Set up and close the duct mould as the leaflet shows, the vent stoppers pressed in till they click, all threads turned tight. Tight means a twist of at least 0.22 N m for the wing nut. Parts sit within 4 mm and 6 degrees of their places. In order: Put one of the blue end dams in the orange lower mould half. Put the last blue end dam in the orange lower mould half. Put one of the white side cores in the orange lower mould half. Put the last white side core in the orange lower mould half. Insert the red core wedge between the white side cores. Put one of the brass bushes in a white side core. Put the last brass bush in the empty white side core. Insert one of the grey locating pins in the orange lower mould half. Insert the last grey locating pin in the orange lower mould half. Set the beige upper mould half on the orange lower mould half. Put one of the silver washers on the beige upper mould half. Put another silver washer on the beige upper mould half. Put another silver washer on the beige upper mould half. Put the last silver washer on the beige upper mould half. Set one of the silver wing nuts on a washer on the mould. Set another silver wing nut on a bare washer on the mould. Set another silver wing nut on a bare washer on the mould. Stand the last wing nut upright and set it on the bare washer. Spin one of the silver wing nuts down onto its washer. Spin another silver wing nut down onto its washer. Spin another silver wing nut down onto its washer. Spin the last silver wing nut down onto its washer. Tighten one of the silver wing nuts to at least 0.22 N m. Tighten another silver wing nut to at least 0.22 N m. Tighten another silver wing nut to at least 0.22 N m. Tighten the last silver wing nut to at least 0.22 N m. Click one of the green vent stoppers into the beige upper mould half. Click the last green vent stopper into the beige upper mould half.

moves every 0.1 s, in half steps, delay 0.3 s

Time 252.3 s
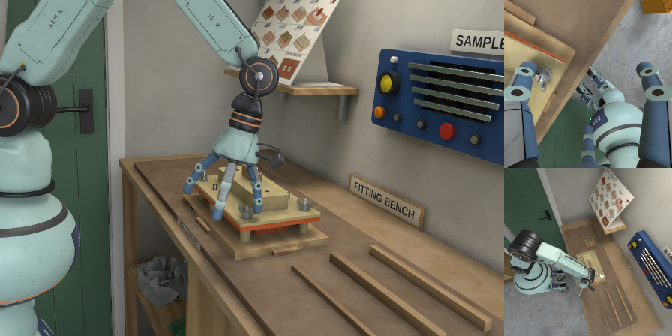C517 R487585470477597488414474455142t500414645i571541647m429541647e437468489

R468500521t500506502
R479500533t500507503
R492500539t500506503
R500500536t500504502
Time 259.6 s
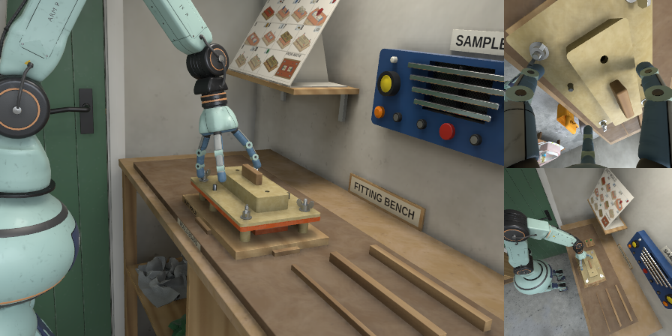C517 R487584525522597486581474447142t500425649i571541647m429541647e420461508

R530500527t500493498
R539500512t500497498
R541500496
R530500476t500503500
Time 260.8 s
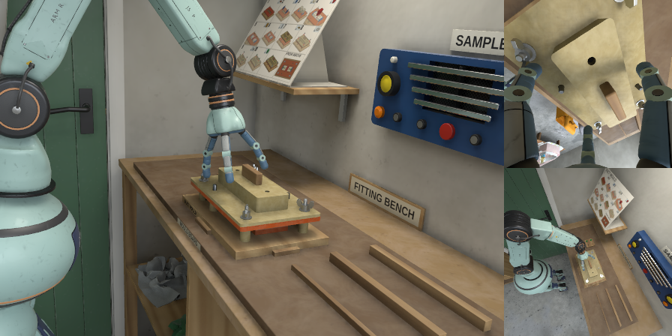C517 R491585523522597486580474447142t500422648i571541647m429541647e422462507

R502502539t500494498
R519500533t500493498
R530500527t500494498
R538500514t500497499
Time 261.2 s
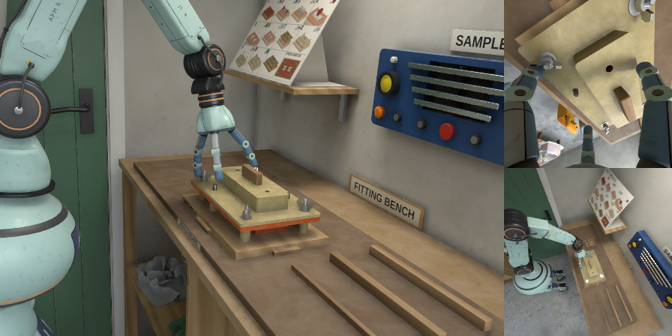C517 R487585529522597486581474447142t500422648i571541647m429541647e421462509

R541500498
R532500479
R516500464t500504501
R498500461t500505502
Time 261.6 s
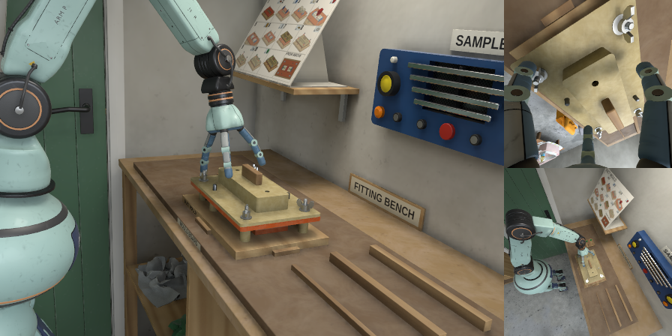C517 R494585532521597486581474447142t500413645i571541647m429541647e425464512

R483500465t500507502
R470502473t500506502
R460502484t500504502
R461500504
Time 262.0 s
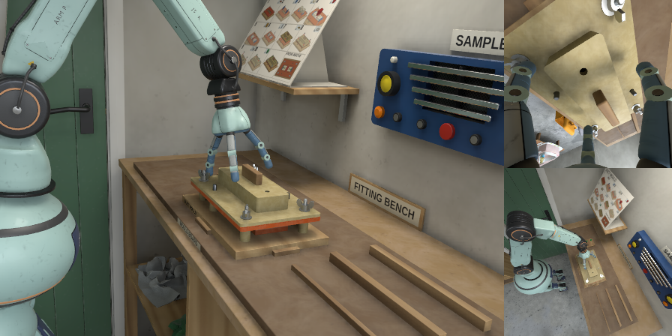C517 R495585525522597486580474446142t500416646i571541647m429541647e425463509

R468500521
R483502534t500496498
R500502538t500494498
R517500535t500493497
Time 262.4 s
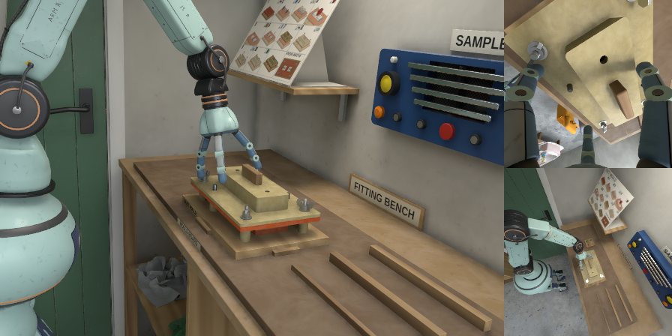C517 R487585525522597486581474447142t500424649i571541647m429541647e421461508

R524500528t500493497
R518500515t500496498
R507500505
hold
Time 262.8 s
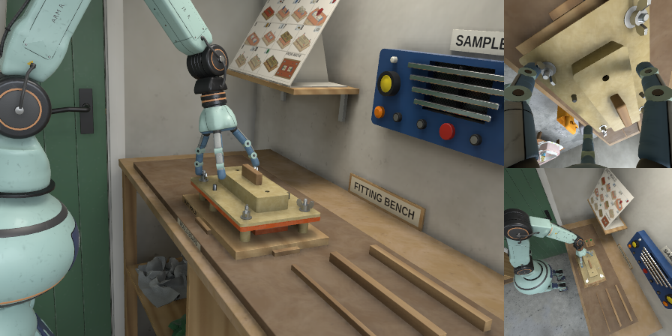C517 R489585532521597486581474448142t500416646i571541647m429541647e423463511

Rt500502501
Rt500503502
Rt500504502
R508500501t500505502
R518500503t500505502
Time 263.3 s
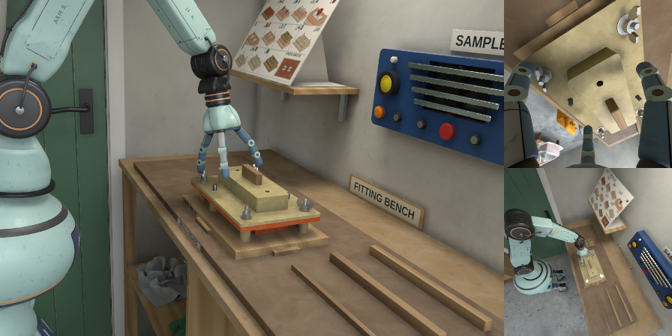C517 R490585533521597486581474447142t500414645i571541647m429541647e423463511

R518502501t500505502
R512500500t500505502
Rt500506502
R502500500500500498500
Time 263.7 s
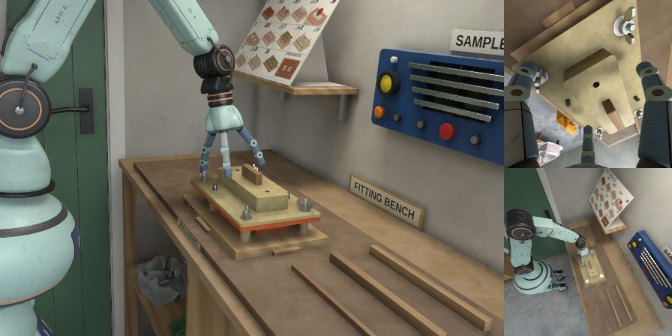C517 R492585533521597486581475447142t500415646i571541647m429541647e425464512

Rt500507503
hold
R500496500
R492490499t500507502
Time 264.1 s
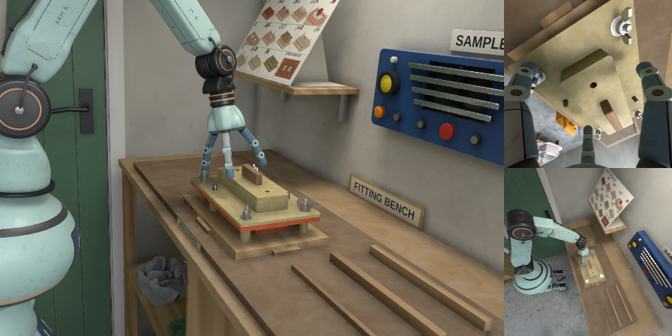C517 R492585533522597486581474448142t500416646i571541647m429541647e425464512

R496470501
R510444504
R543448511t500502501
R582472521t500496499
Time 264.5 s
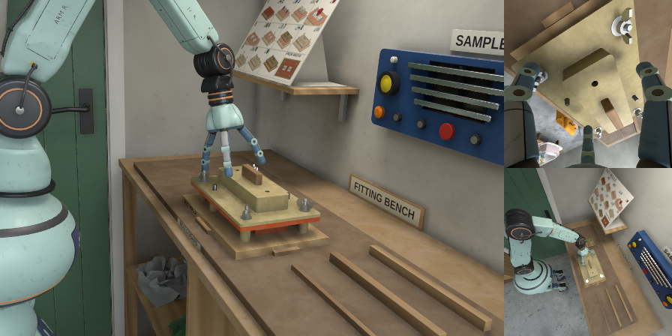C517 R492582533522597486581474448142t500421648i571541647m429541647e422463511

R607496529
R617504531
R609512527t500498499
R597524525
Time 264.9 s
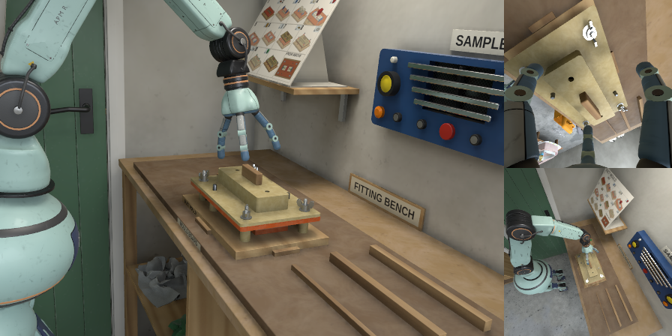C517 R507575537521597486581474447142t500420647i571541647m429541647e429467513

R568534517
R533538507
R508530501
R500516500
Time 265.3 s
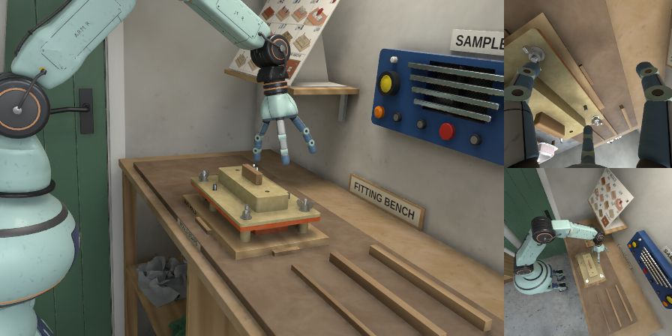C517 R527580542521597486581475447142t500418647i571541647m429541647e444479518

hold
hold
hold
R495500491
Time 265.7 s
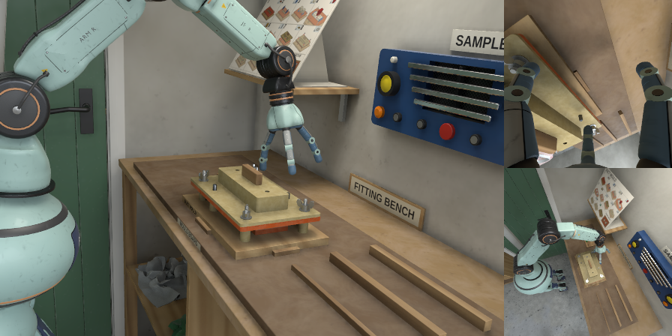C517 R528584542522597486581474447142t500418646i571541647m429541647e446481519

R488500484
R481498479
R473500480
R463500488
R459500502
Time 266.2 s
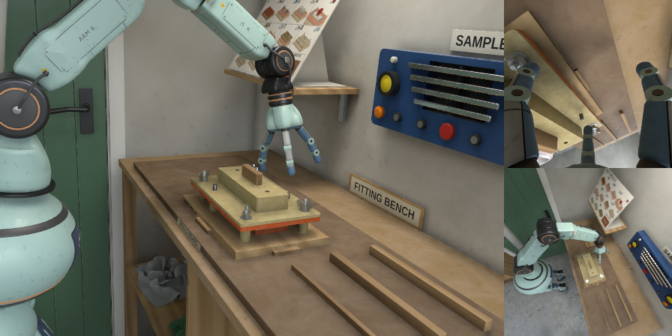C517 R527584540522597486581474447142t500418646i571541647m429541647e444479518

R468500521
R482500536t500496499
R502500539t500495498
R516500537t500495498
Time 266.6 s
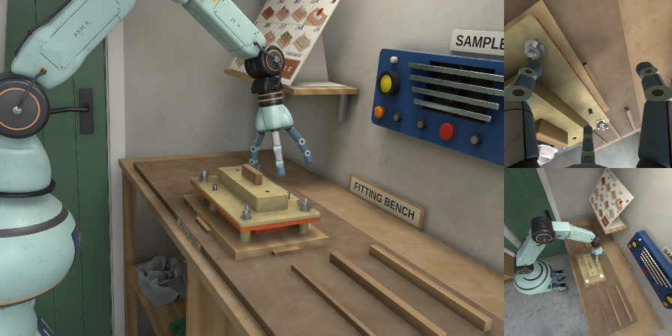C517 R520584539522596486581474447142t500421648i571541647m429541647e440475517

R528502527
R538502516t500498499
R539500496
R534500479t500502501
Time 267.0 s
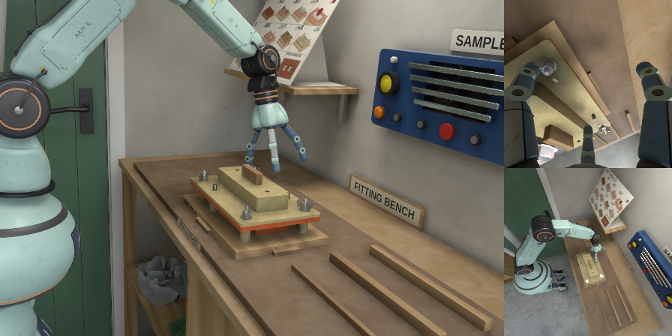C517 R520584546522597486581474448142t500416646i571541647m429541647e442479521

R518500464t500504502
R500500460t500506503
R483500465t500507503
R470502469t500507503
